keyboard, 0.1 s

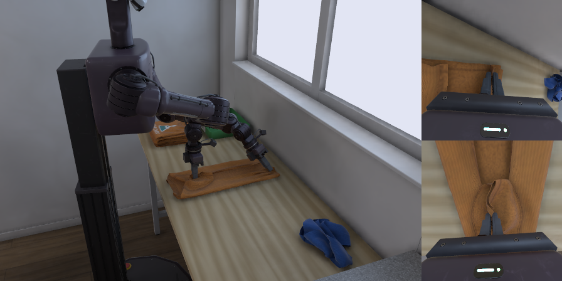R -80 858 1356, 0 100 0, 37 0 -93, 3. L 256 866 1417, 59 76 -28, 31 -53 -79, 4. Base. Camera 892, -1 45 89, 100 1 0

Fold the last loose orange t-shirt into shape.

R> z15 L> r1 w2 z15
